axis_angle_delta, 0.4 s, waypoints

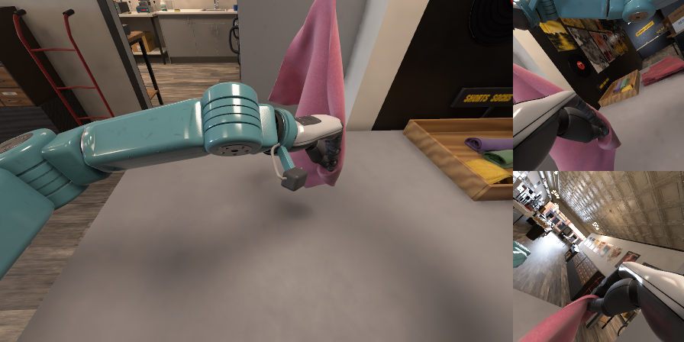R 584 -104 1287, 22 53 -82, 32 75 57, 0, tips 17 40 126, 22 51 126, 7 49 126. L 470 -136 1038, 13 -43 -90, -58 70 -42, 0, tips 11 -48 123, 21 -44 123, 1 -53 126. Base. Head 0 43. Camera 186 0 1285, 73 0 -68, 0 -100 0

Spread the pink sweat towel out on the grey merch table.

right position: 0.0 0.0 0.1; rotation: 0.51 -0.34 0.79 0.1; gripper: 0.0; thumb: 0.2 3.6 -1.9; index: -0.3 -2.5 -1.3; middle: -0.3 -1.2 -0.7
left position: 3.3 -2.8 -1.2; rotation: 0.40 0.40 0.83 3.9; thumb: 0.7 -2.8 -1.5; index: -0.2 1.6 -1.0; middle: 0.4 1.3 -0.7
base: 0.0 0.0 0.0
